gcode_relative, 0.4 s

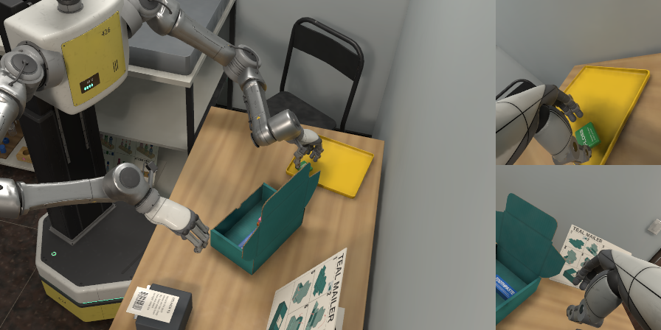R 646 -232 978, 22 19 -96, 97 9 24, 36, tips 14 25 134, 25 77 135, 6 77 135, -11 78 131. L 671 333 804, 0 0 -100, -29 -96 0, 51, tips 13 -17 134, 25 -84 135, 7 -85 135, -12 -85 132. Base. Camera 1197 -904 2137, -36 60 -72, 83 56 5

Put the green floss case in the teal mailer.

T1 G91 G1 X0.0 Y0.0 Z0.0 A0.0 B0.0 C0.0 S36.3
T2 G91 G1 X0.6 Y1.2 Z-22.9 A0.0 B0.0 C0.0 S50.8
